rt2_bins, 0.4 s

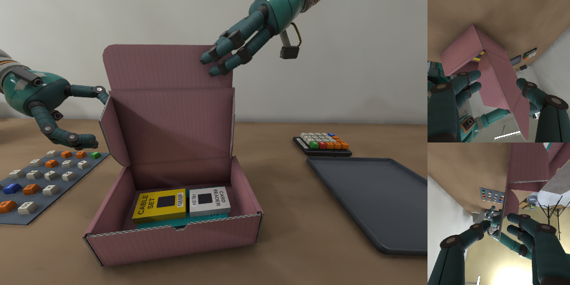R 505 4 271, -2 82 -58, -97 -15 -18, 28, tips 0 -23 145, 12 23 146, -12 22 146. L 486 212 162, -7 -86 -50, 85 -31 43, 61, tips 0 40 145, 12 -38 146, -12 -38 146. Base. Head 0 28. Camera 199 0 275, 88 0 -47, 0 -100 0

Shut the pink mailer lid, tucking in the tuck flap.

0 124 155 128 128 128 128 222 128 132 128 128 123 128 128 123 128 137 123 119 128 87 89 109 128 131 128 128 125 128 128 124 128 128 128 128 128 128
